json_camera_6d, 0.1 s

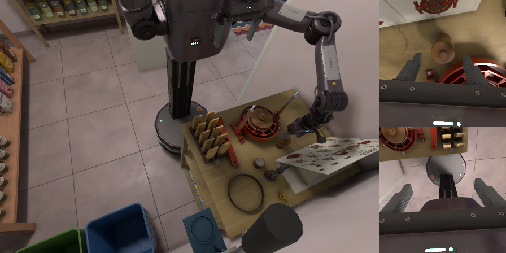R 141 -279 558, -7 48 87, -93 29 -23, 110. L 502 50 869, -7 48 87, -99 8 -12, 72. Base. Camera 1618, 6 -48 -87
{"right": {"position": [0.141, -0.279, 0.558], "rotation": [0.367, 0.827, -0.426, -0.928, 0.292, -0.232], "gripper": 0.110}, "left": {"position": [0.502, 0.050, 0.869], "rotation": [0.130, 0.873, -0.470, -0.989, 0.083, -0.120], "gripper": 0.072}, "base": [0.000, 0.000, 0.000]}

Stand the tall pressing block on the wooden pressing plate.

{"right": {"position": [0.141, -0.279, 0.558], "rotation": [0.367, 0.827, -0.426, -0.928, 0.293, -0.231], "gripper": 0.110}, "left": {"position": [0.500, 0.060, 0.888], "rotation": [0.120, 0.875, -0.470, -0.990, 0.074, -0.116], "gripper": 0.072}, "base": [0.000, 0.000, 0.000]}
